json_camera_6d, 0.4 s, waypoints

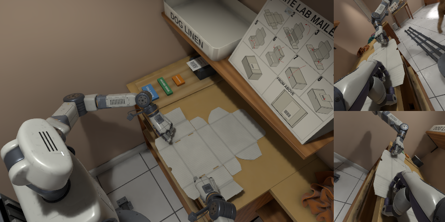R 139 338 1091, 1 42 91, -35 -85 39, 20, tips 17 22 107, 17 70 107, 6 43 74, -10 40 66, -22 39 60. L -13 135 1251, 20 69 69, -62 -46 64, 20, tips 16 -22 107, 17 -70 107, 6 -43 74, -10 -40 66, -22 -39 60. Base. Camera 1894, -8 -58 -81
{"right": {"position": [0.139, 0.338, 1.091], "rotation": [-0.935, 0.327, -0.138, -0.355, -0.849, 0.392], "gripper": 0.020, "thumb": [0.017, 0.022, 0.107], "index": [0.017, 0.070, 0.107], "middle": [0.006, 0.043, 0.074], "ring": [-0.010, 0.040, 0.066], "little": [-0.022, 0.039, 0.060]}, "left": {"position": [-0.013, 0.135, 1.251], "rotation": [-0.760, 0.559, -0.331, -0.617, -0.460, 0.638], "gripper": 0.020, "thumb": [0.016, -0.022, 0.107], "index": [0.017, -0.070, 0.107], "middle": [0.006, -0.043, 0.074], "ring": [-0.010, -0.040, 0.066], "little": [-0.022, -0.039, 0.060]}, "base": [0.000, 0.000, 0.000]}

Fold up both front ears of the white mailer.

{"right": {"position": [0.131, 0.312, 1.073], "rotation": [-0.935, 0.326, -0.140, -0.355, -0.881, 0.313], "gripper": 0.006, "thumb": [0.018, 0.026, 0.106], "index": [0.017, 0.071, 0.108], "middle": [0.006, 0.043, 0.075], "ring": [-0.010, 0.040, 0.067], "little": [-0.020, 0.039, 0.060]}, "left": {"position": [-0.009, 0.127, 1.221], "rotation": [-0.760, 0.563, -0.326, -0.596, -0.402, 0.695], "gripper": 0.017, "thumb": [0.017, -0.026, 0.105], "index": [0.017, -0.070, 0.107], "middle": [0.006, -0.043, 0.074], "ring": [-0.010, -0.040, 0.067], "little": [-0.021, -0.039, 0.060]}, "base": [0.000, 0.000, 0.000]}
